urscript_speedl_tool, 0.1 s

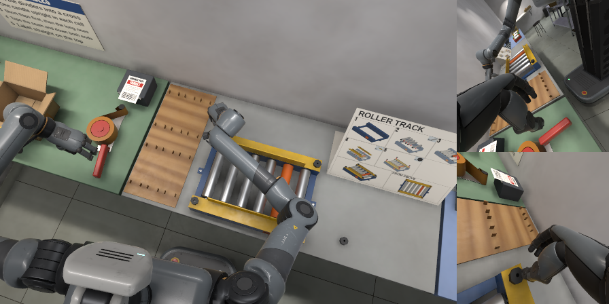R -50 1123 551, 0 100 -1, -37 1 93, 37, tips 19 18 125, 26 72 125, 6 72 125, -13 40 67. L -489 1013 391, 0 100 0, -98 0 21, 43, tips 17 -17 124, 26 -76 125, 6 -76 125, -13 -40 66. Base. Camera 1221, -1 93 36, 100 1 0

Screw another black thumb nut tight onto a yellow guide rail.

speedl(in_tool([0.032, -0.058, 0.040, 0.00, 0.00, -0.07]), a=5) # right
rq_move(165) # right
set_thumb([-0.011, 0.007, -0.003]) # right
set_index([0.000, 0.000, 0.000]) # right
set_middle([0.000, 0.000, 0.000]) # right
set_ring([0.000, 0.000, 0.000]) # right
speedl(in_tool([0.000, -0.005, -0.001, 0.00, 0.00, 0.00]), a=5) # left
rq_move(141) # left
set_thumb([0.000, 0.000, 0.000]) # left
set_index([0.000, 0.000, 0.000]) # left
set_middle([0.000, 0.000, 0.000]) # left
set_ring([0.000, 0.000, 0.000]) # left
set_base([0.000, 0.000, 0.01])
